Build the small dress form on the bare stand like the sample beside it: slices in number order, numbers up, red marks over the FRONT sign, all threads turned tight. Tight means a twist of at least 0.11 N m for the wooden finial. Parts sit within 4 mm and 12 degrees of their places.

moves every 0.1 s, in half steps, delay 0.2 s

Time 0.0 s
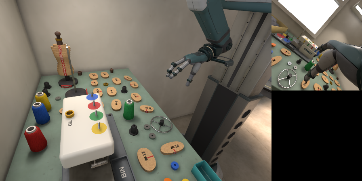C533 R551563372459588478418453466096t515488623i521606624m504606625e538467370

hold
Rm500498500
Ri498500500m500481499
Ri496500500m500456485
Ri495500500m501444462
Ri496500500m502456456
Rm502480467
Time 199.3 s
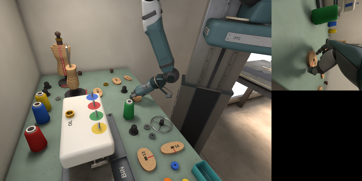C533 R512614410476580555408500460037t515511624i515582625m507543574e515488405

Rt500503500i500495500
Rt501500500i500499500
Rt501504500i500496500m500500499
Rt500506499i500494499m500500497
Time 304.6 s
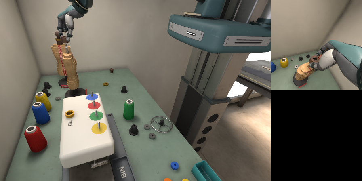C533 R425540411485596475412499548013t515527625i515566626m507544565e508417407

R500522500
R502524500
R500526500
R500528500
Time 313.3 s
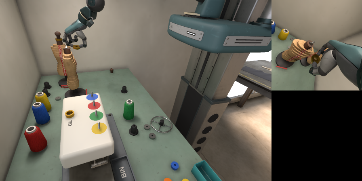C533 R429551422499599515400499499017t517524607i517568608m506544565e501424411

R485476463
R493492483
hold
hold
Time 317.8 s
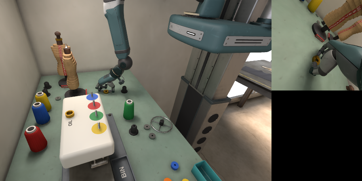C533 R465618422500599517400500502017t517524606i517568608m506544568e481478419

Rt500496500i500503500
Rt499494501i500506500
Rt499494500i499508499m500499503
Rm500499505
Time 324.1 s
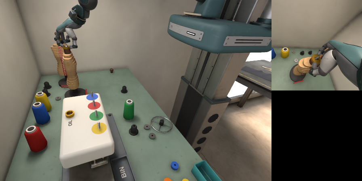C533 R424552411497599485405502532020t516522606i517569608m506544565e500425407

Rt501500500m500500506
Rm500500505
hold
Rm500500502
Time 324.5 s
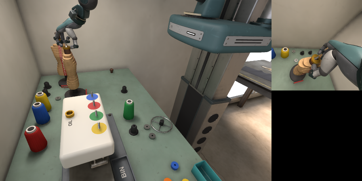C533 R424552411497599485405502532028t516517607i516576608m506544571e500425407

Rm500500501
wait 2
Rt500498504i499503506
Rt501491512i498512514
Rt501480516i499523516
Rt500474512i500525509
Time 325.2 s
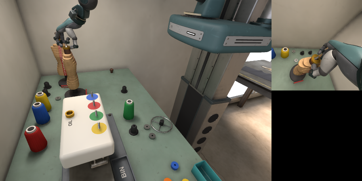C533 R424552411497599485405502532029t516517609i515578611m506544574e500425407

Rt500479505
Rt499488500
Rt499495499i501502500
Rt498498500
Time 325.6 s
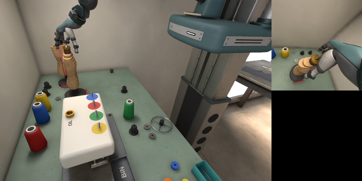C533 R424552411497599485405502532068t517491623i515604624m506544574e500425407

hold
R502498502
R505488512502500500500
R514484529504500498500t500512502i499488502
R531508557508502499500t500516502i499482502
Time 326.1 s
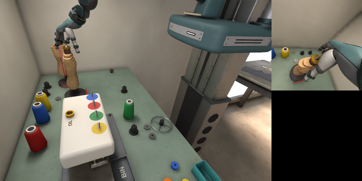C533 R424552411497599485405502532072t515488623i516606624m506544574e500425407

R548538580510502497500t500515501
R555558593512502497500t500510500i500489500
R554564599512504497500t500508500i500490500
R554568601512506497500t500512500i500489500
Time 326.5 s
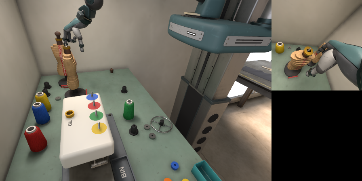C533 R430554422498600490406501533050t515502625i515590626m506544574e501424412

R550568602510508495500i500489500
R544570604510508495500t500509500i500495500
R537570607510510497500t500498500i500497500
R533570609512508497500t501502499i501493499m500500499
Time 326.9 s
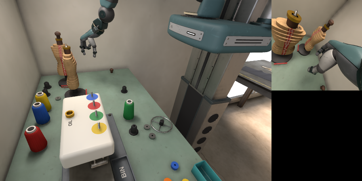C533 R441567442500600499407501537032t515514625i515578626m506544574e498432424

R533570609512506497500t500503500i500498500m500500501
R537568609514504497500m500500501
R543566606514502495500t500502500i500499500m500500501
R550566600517500493500t500502500i500501500
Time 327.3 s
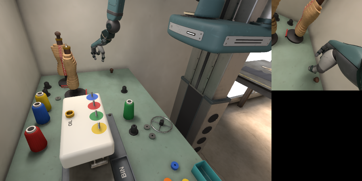C533 R449582464503600507409500542026t515516624i515572625m506543573e497445439

R553566591517498493500
R546560570515498493500
R536548545510498495500
R520528522
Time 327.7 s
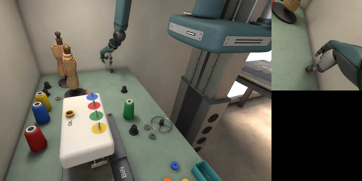C533 R458597485508598517410500543024t515519625i515573625m506543574e500459452

hold
R502500502
hold
hold
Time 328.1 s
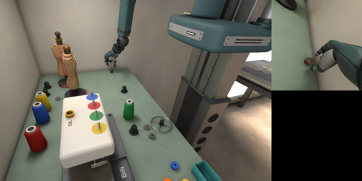C533 R463603491510597522409500542024t515520625i515574626m506543574e502466456

R500502500
R500516500
R500532500t500506500i500495500
R500538500
R500532500t500506500i500495500
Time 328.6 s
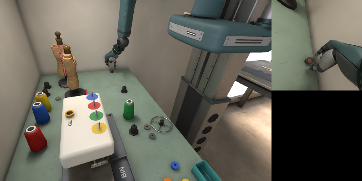C533 R463605491510597522409500542024t515520625i515574626m506543574e502467456

R500518500t500505500i500494500
Rt500505500i500494500
Rt500505500i500494500
Rt500503499i500497499
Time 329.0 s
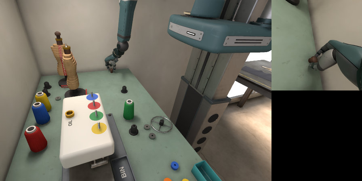C533 R463611491510597522409500542014t515527625i515568626m506543574e501473457

Rt500507498i500494498m500500498
Rt500510497i501490497m500500497
R500496498t501511497i502489497
R495470490500498500500t501511497i502489497m500500497
R488442477500494500500m500500497
R474420450500488500500m500500497
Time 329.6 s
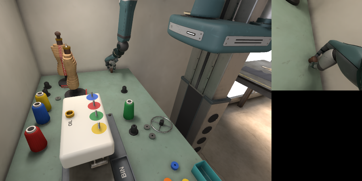C533 R463611491510597522409500542011t515529624i515566625m506544572e501473457

R462412421500482500500i501489497m500500497
R456412402500478500500
R452418396500476500500m500500497
R453420394500474498500
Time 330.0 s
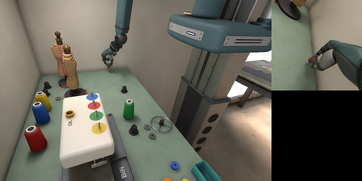C533 R458596481508597523406500535011t515529624i516566625m506544568e499458450

R453418394498474498500m500500497
R452416396498476500500
R452414396498476500500
R450412398498476500500m500501498
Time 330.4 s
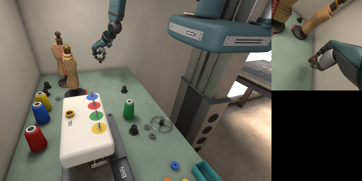C533 R449578460504597524401500517011t515529624i515566625m506544565e497442435

R448410399498476500500
R448410401498476500500
R448410399500478500500
R450412398500478500500
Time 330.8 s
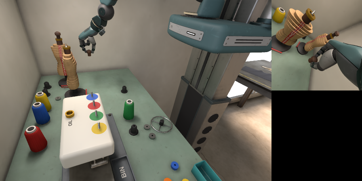C533 R438560440500597524400500500012t515529624i515566625m506544563e501427420

R454418398500478500500
R463432411500482500500
R474448430498486500500
R485472459
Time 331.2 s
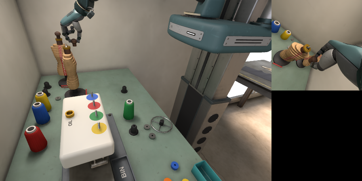C533 R428542420496597524401500484012t515529624i515566625m506545563e507418408

hold
R498500496500500500500
hold
hold
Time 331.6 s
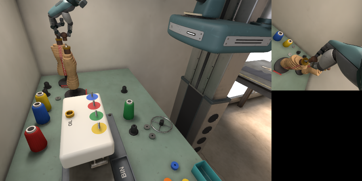C533 R424535410495597523403500478012t515529624i515566625m506545563e510415404

R500508500
R500518502
R500522504
R500520502
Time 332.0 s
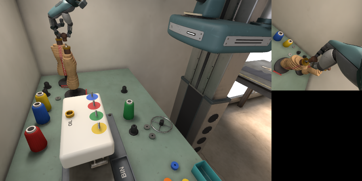C533 R424536410495597523403500477012t515529624i515566625m506545563e510415403

R500516500
R500516500
R500510500
hold
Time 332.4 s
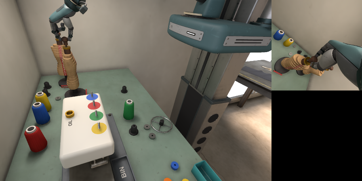C533 R424540410495597524403500478012t515529624i515566625m506545563e507417404

hold
R500502500t500508498i501492498
R500500500502496498500t500503499i500497499
R500502498513482493500t500499500i500501500
R499504494525462484500t500497500i500503500
R495502492531444462500t500495500i500505500
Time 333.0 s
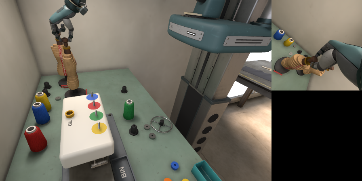C533 R424540411495597524403501477012t515528624i515566625m506545563e507418404

R493500491533430445500t500493500i501506500m500499505
R495500492528424434500t500495500i500504500m500498507
R497500494522420432500t500498500i500501500m500498508
R502500494515414443500m500500506
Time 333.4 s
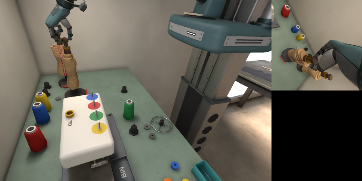C533 R424541410505590543421531446019t515523624i515571625m506544563e503421402

R506500495509406459500m500501505
R512500499506400476500m500500502
R514498501503396490500m500501502
R514498503500394498500
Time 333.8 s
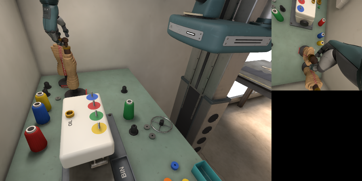C533 R424540409507580559484560421022t515521624i515572625m506543572e495431400

R511500507500394500500
R509502509500394500500
R507502511500396500500t500505500i500495500
R505502508500412500500
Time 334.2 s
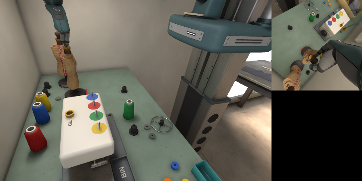C533 R425540410466580550545560434022t515521624i515572625m506544574e497428400

R503500508500434500500
R500500504500462500500t500504500i500495500
Rt500504500i500495500
Rt500504500i500495500
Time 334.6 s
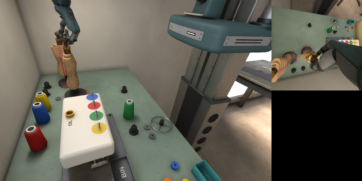C533 R425540410443580520575560473015t515526624i515568625m506544574e500425401

Rt500501500i500498500
R500500500500506500500t500505498i501495498m500500499
R498500498500526500500t500509497i501491497m500500497
R497500494500552500500t501510497i502490497
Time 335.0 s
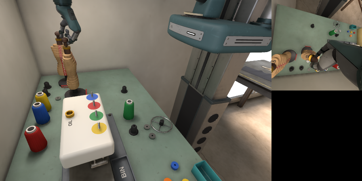C533 R425540410442580517577560478013t515527625i515566626m506544574e500424402

R495500492500580500500m500500497
R493500491500602500500m500500497
R491500491500612500500m500500497
R489500493500614500500i501490497m500500497
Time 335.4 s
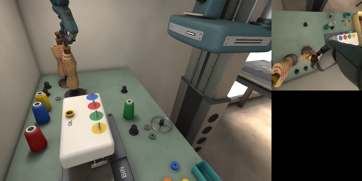C533 R425541410451580535565560453011t515528624i516565625m506544571e499426401

R488500497500614500500
R488500499500614500500t502509498m500500497
R488500503500614500500
R490500505500614500500
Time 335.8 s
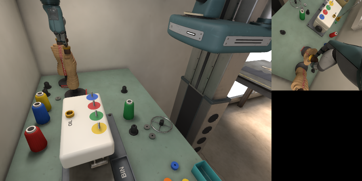C533 R424541410493580560510560421011t515529624i516565625m507544568e494431400

R489500507500614502500m500500497
R491500509500614502500
R495500512500614500500
R497500514500614500500
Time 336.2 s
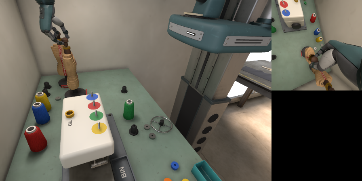C533 R423541410539580546449560439011t515529624i516565625m507544565e491436402

R499500514500614500500
R501500514500614502500
R505500512500614500500
R507500511500614500500
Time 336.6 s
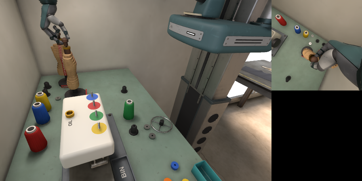C533 R423541411560580503420561497011t515529624i516565625m507544563e491437406

R509500511500614500500
R511500509500614500500
R514500505500614500500
R514500503500614500500
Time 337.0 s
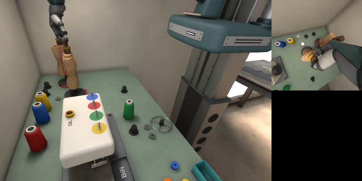C533 R423541411543580457444560556011t516529624i516565625m507544563e494433409

R514500501500614500500
R514500497500614500500
R512500495500614500500
R513500493500614500500
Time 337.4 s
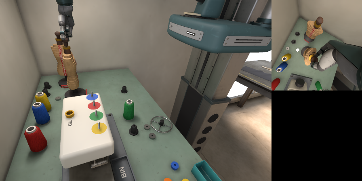C533 R424541411497580440503560580011t516529624i516565625m507544563e498428409

R511500491500614500500
R509500491500610498500
R505500490500594498500
R503500492500570500500t501507498i500493498m500501500
